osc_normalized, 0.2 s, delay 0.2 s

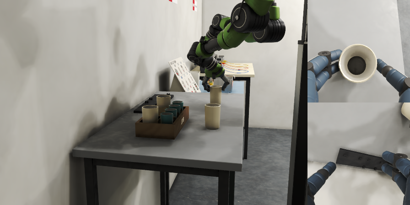R 304 -499 193, 39 15 -91, -27 96 4, 77, tips 0 -48 146, 12 47 147, -12 46 147. L 237 -331 85, -15 -58 -80, -97 24 0, 51, tips 0 34 145, 12 -34 146, -12 -35 147. Base. Camera 452 1235 355, 6 -98 -21, -100 -5 -2

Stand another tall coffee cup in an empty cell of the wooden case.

[0.000, 0.000, 0.000, 0.000, 0.000, 0.000, -0.23, 0.000, 0.000, 0.000, 0.000, 0.000, 0.000, 0.000, 0.000, 0.000, 0.123, 0.163, 0.213, 0.002, 0.000, 0.097, 0.43, 0.000, 0.000, 0.000, 0.000, 0.000, 0.000, 0.000, 0.000, 0.000, 0.000, 0.000, 0.000]
